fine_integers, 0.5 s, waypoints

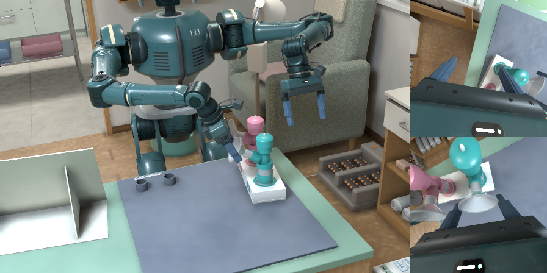R 546 56 944, 6 45 -89, 99 -16 -1, 79. L 558 274 1013, 36 3 -93, 9 -100 1, 96. Base. Camera 1798 -329 1673, -86 21 -46, 26 96 -6
54647,5622,94411,-21232,-17942,-5033,7857,55818,27352,101288,-30743,-1389,-5752,9587,0,0,0

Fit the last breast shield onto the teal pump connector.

54692,5941,94228,-21240,-17957,-5034,9657,55813,27363,101289,-30744,-1391,-5752,9587,-1,2,0
